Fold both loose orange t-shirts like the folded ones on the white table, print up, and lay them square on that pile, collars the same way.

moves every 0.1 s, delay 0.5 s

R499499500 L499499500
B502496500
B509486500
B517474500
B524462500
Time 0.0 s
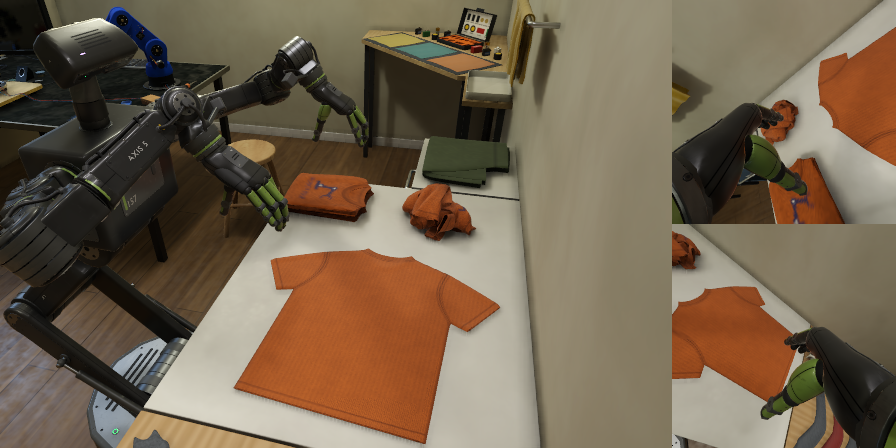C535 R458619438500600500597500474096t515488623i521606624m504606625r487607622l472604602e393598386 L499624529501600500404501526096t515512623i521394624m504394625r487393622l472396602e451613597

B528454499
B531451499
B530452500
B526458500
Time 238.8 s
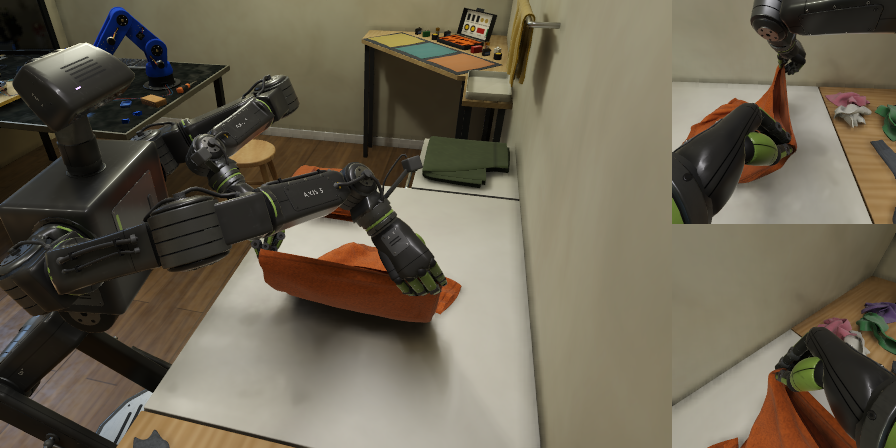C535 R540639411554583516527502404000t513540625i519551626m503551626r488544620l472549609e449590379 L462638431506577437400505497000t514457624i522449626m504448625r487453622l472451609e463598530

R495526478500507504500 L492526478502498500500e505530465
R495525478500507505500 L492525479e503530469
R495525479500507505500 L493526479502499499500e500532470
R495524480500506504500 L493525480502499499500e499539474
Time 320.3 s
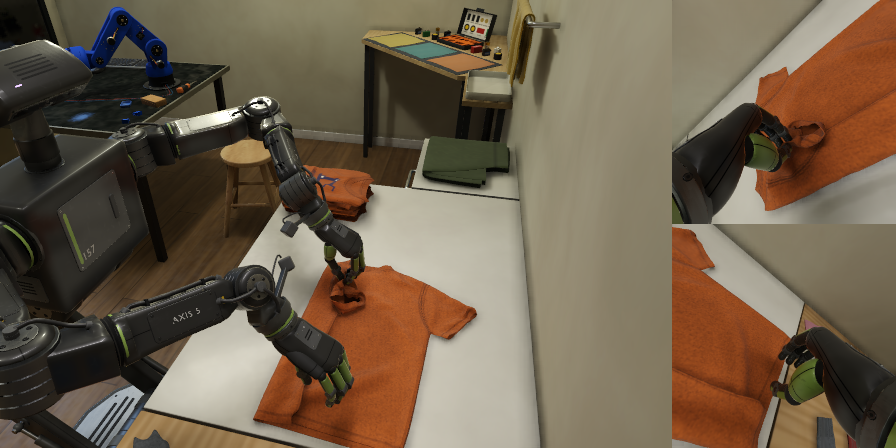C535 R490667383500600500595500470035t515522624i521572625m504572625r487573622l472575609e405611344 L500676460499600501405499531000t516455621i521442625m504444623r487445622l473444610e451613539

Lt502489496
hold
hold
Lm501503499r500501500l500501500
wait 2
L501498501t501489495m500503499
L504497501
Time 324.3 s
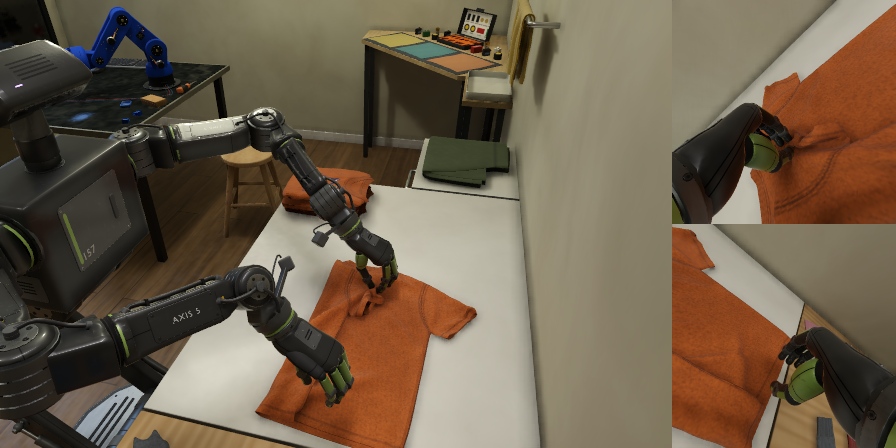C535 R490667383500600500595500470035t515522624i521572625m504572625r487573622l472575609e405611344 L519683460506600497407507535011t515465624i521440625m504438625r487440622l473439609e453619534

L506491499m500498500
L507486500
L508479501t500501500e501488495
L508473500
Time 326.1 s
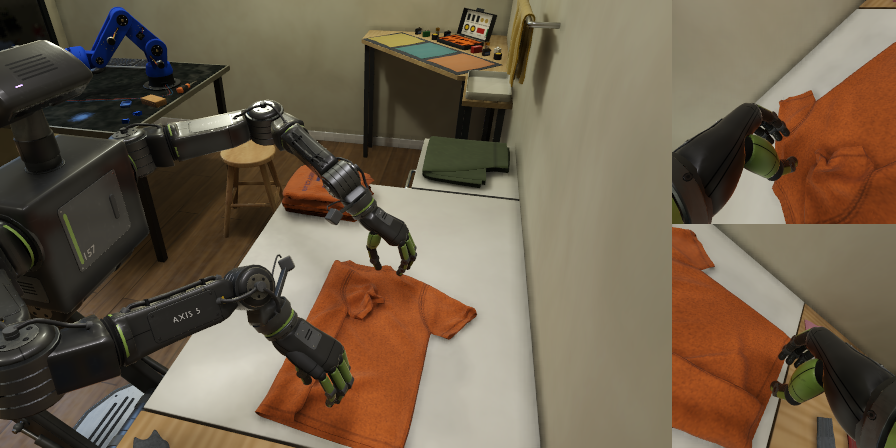C535 R490667383500600500595500470035t515522624i521572625m504572625r487573622l472575609e405611344 L526669458506600498407506536034t515478624i521429625m504428625r487428622l473426609e455613530

L494519497
L496518498e501505496
L497515499e501506497
L499509500e501505497
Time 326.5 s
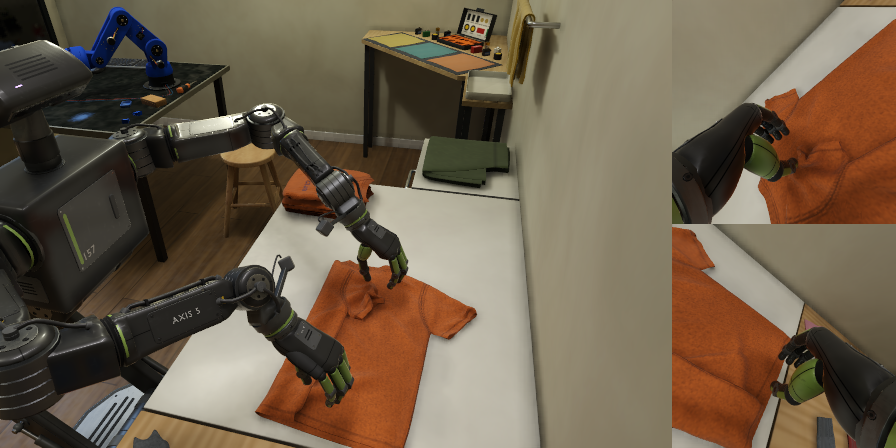C535 R490667383500600500595500470035t515522624i521572625m504572625r487573622l472575609e405611344 L520674453502600499408502540038t515480624i521426625m504426625r487426622l473424610e455614528

L499505501
hold
hold
hold
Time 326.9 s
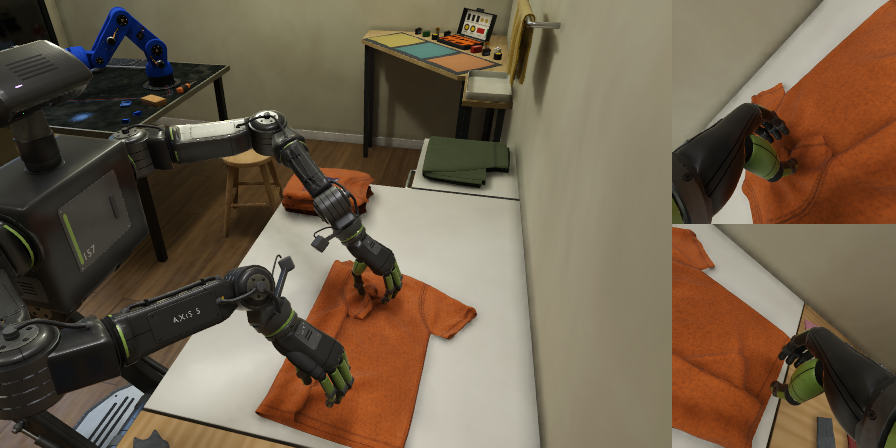C535 R490667383500600500595500470035t515522624i521572625m504572625r487573622l472575609e405611344 L517683451500600500409500541040t515480624i521426625m504426625r487425622l473423610e456618526

L499499500
L499500500t500499500i500501500r500505500l500504500
L498500501t501491499i500504500m500502500r500506500l500506500
L497499501t501484497i500508499m500504499
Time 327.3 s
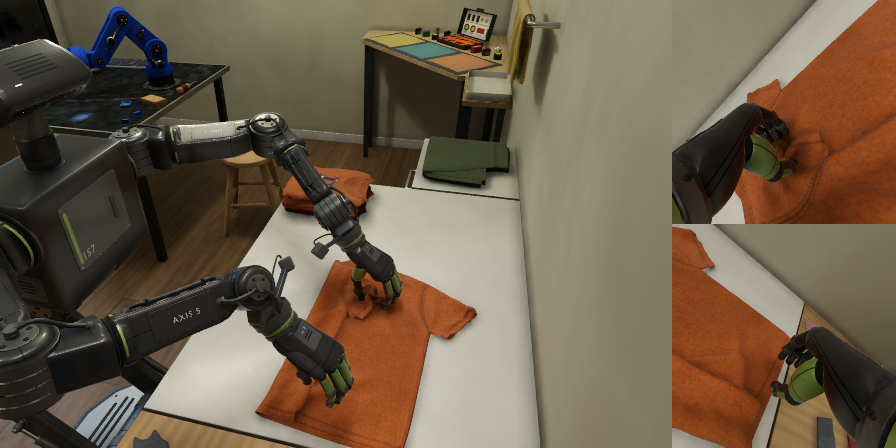C535 R490667383500600500595500470035t515522624i521572625m504572625r487573622l472575609e405611344 L517685451500600500409500541040t515480624i521426625m504426625r487425622l473423610e456619526

L497499501t502480495i499511498m500506499r500503500l500503500
L497499501t501484496i499510498m500507499r500504500l500503500
L497499501t501490497i500507498m500506499r500504500l500504500
L497499501t500494499i500505499m500505499r500505500l500505500
L497499501t500496499i500504499m500504499r500504500l500505500
L497499502m500503500r500504500
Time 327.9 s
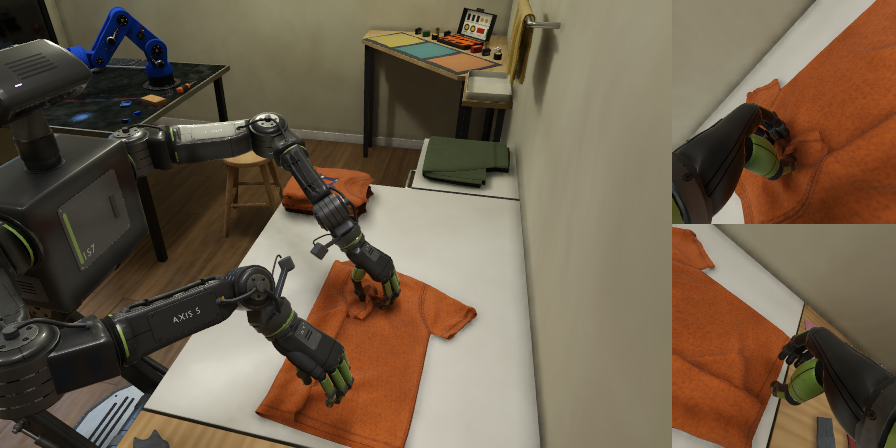C535 R490667383500600500595500470035t515522624i521572625m504572625r487573622l472575609e405611344 L517685451500600500409500541024t516469623i521432625m504428625r487431622l473429610e456619526

L497498502t500496499i500504500m500503500r500503500l500503500
L497498501m500503500
L497499501t500495499i500505499m500503500r500502500l500502500
Lt501494498i500506498m500503499r500503500l500503500
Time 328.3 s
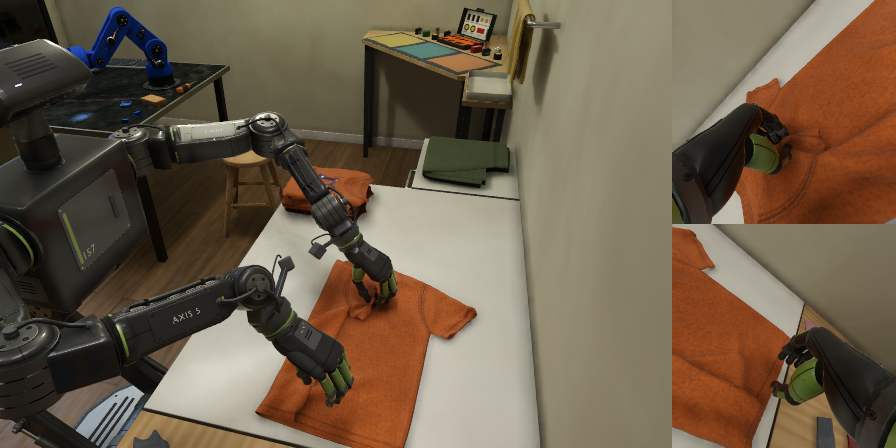C535 R490667383500600500595500470035t515522624i521572625m504572625r487573622l472575609e405611344 L516685451500600500409500541004t517457619i521440623m504435624r487435622l473433610e456619527

L498499501t501493498m500503500
Lr500502500l500503500
Li500507498r500502500
L499498500t501492497m500502499
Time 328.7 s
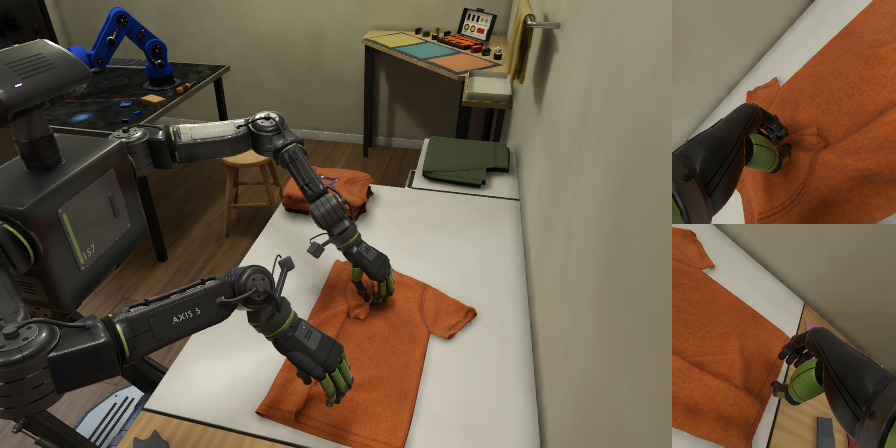C535 R490667383500600500595500470035t515522624i521572625m504572625r487573622l472575609e405611344 L515685452500600500409500541001t516456620i521442624m504439624r487439622l472437610e456619527

L498495501i499508498l500501500
L496491501m500503499r500501500
L494486501l500501500
L492483501t501491497i500509497r500501500
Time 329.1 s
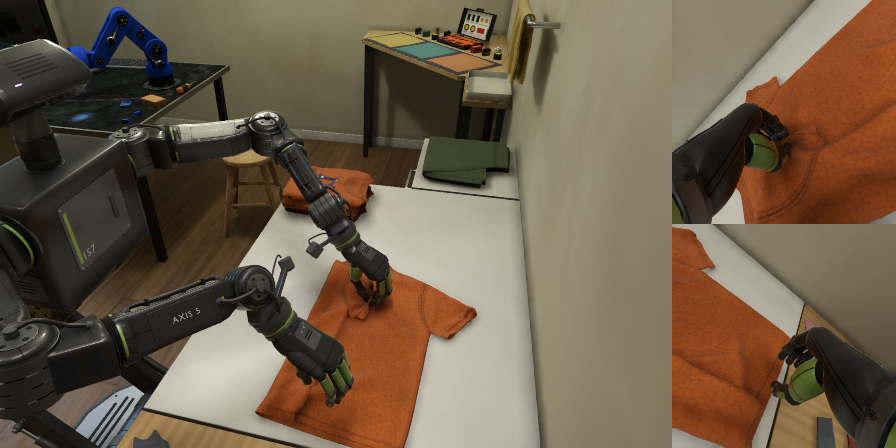C535 R490667383500600500595500470035t515522624i521572625m504572625r487573622l472575609e405611344 L514685452500600500409500541000t516455620i521441624m504441624r487442622l472441610e456619528

L490480502r500501500l500501500
L489481502r500501500
L492487501500501500500t501490496i499510497m501503499r500501500l500501500
Lr500501500
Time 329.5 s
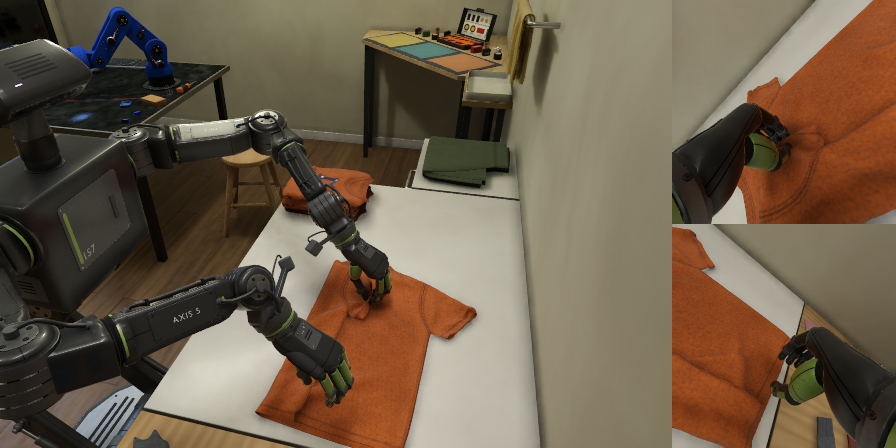C535 R490667383500600500595500470035t515522624i521572625m504572625r487573622l472575609e405611344 L514683452500600500409500541000t516455621i521442625m504442624r487444622l472442610e455617529

Ll500501500
Lr500501500
Lm500503499
L498498501l500501500
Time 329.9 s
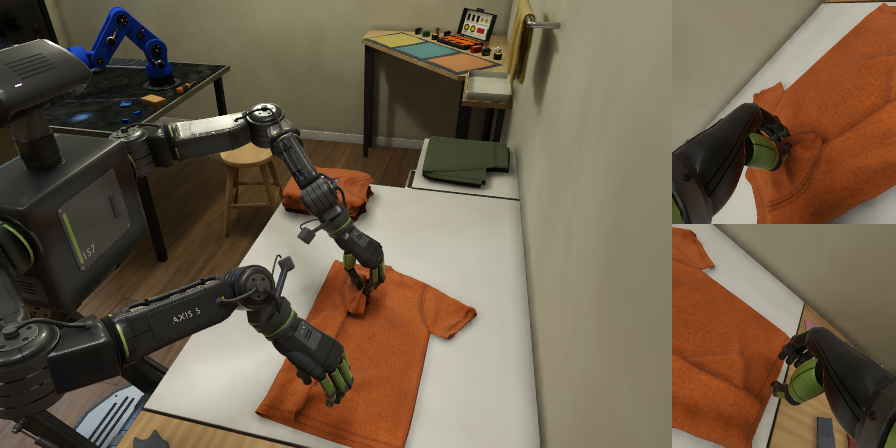C535 R490667383500600500595500470035t515522624i521572625m504572625r487573622l472575609e405611344 L510676453500600500409500541000t516455621i522441625m504443624r487445622l472443610e454614532

L497496501
L496493502i499510496
L493490502m500503499
L490487503e497491505
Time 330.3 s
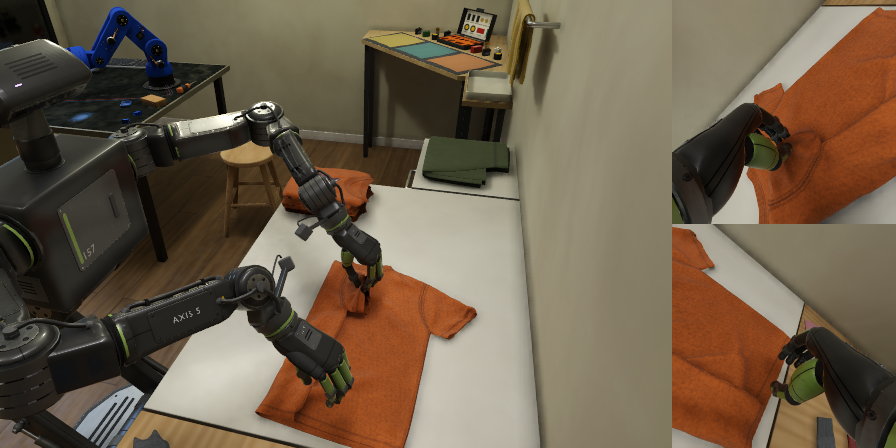C535 R490667383500600500595500470035t515522624i521572625m504572625r487573622l472575609e405611344 L510675453500600500409500542000t516455621i521442625m504443624r487446622l472444610e454614532

L487485503t501489496
L485485504
L484486505r500501500
L484488505m500504499
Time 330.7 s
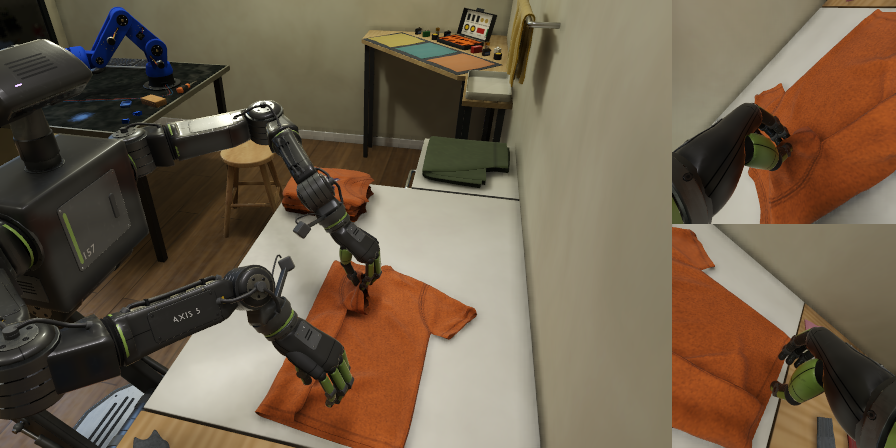C535 R490667383500600500595500470035t515522624i521572625m504572625r487573622l472575609e405611344 L509674454500600500409500542000t516456621i521442625m504443624r487446622l472445610e454614533

L483489505t501489495i500511496
L482489504l500501500
L481489504
L480491505
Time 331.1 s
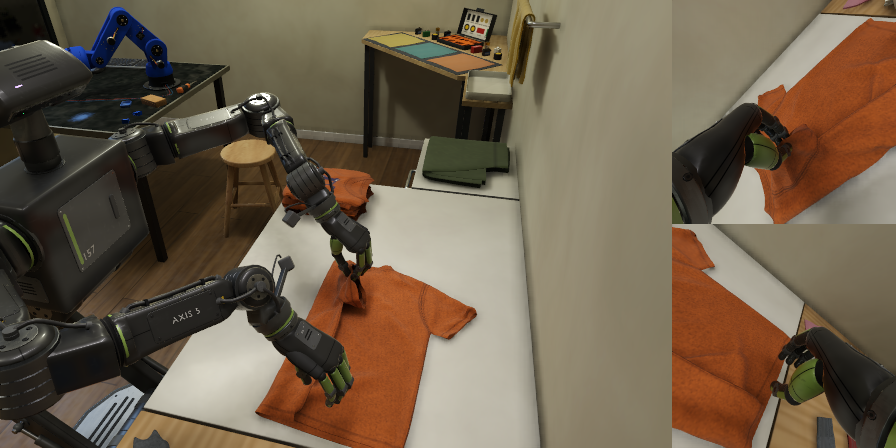C535 R490667383500600500595500470035t515522624i521572625m504572625r487573622l472575609e405611344 L502667455500600500409500542000t516455622i521441625m504443624r487446622l472445610e452609537

L479494505
L480496505e495495507
L482498504
L484498504
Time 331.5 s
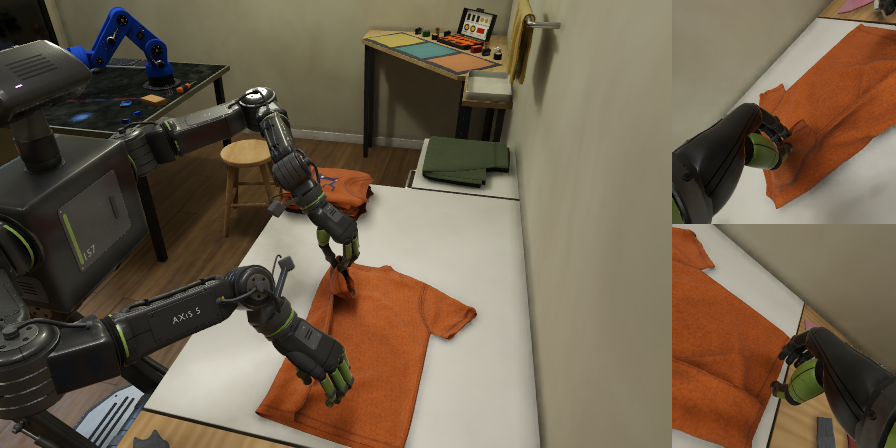C535 R490667383500600500595500470035t515522624i521572625m504572625r487573622l472575609e405611344 L496664457500600500409500542000t516455622i521441625m504444625r487447622l472445610e450608540

L487498503
L491498502
L498499500
L505500498
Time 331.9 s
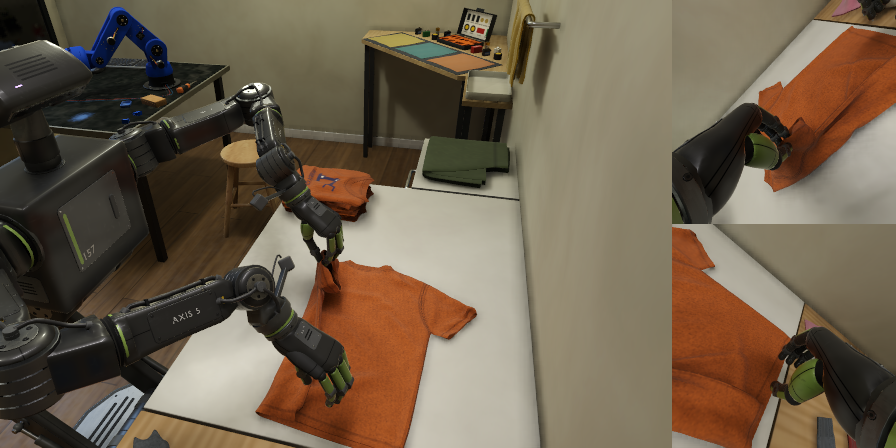C535 R490667383500600500595500470035t515522624i521572625m504572625r487573622l472575609e405611344 L488662459500600500409500542000t517455622i522441625m504444625r487447622l472446610e448606544

L510501496
L513502495
L516503495
L518505494
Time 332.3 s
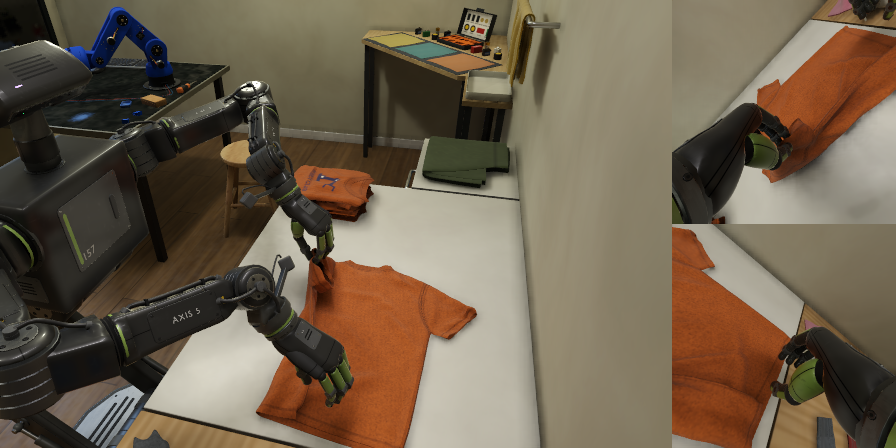C535 R490667383500600500595500470035t515522624i521572625m504572625r487573622l472575609e405611344 L484661460500600500409500542000t517455622i522441625m504444625r487447622l472446610e446606546

L518507494
L517508494e506502489
L517510495
L516512495
